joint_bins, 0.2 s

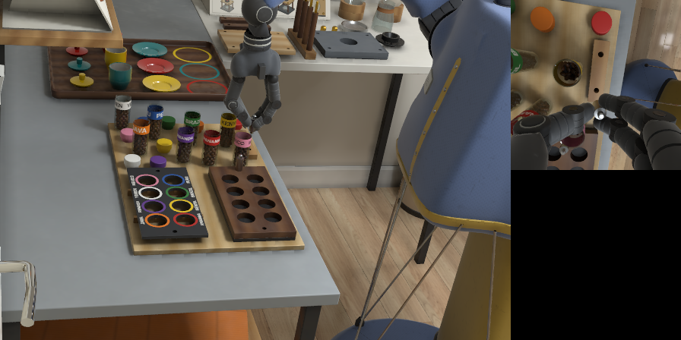R joints 134 19 -121 127 -54 29 0, 545 -22 110, -7 -3 -100, -97 -25 8, 0, tips 0 -13 175, 15 13 177, -15 8 177. Torso joints 508. Base. Camera 728 1701 960, -10 -86 -49, -99 4 13

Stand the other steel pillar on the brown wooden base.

133 120 137 120 127 140 134 0 128 128 128 128 128 128 128 128 128 127 128 128 128
